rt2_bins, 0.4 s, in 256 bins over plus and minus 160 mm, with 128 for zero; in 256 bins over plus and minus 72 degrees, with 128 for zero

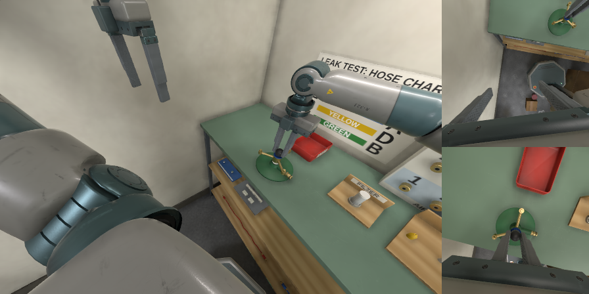R 549 130 95, 0 0 -100, -18 -98 0, 27. L 289 449 327, 0 0 -100, 0 -100 0, 128. Base. Camera 116 55 489, 55 46 -70, 64 -77 0

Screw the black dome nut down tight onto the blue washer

0 128 128 128 128 128 43 255 128 128 128 128 128 128 0 128 128 128
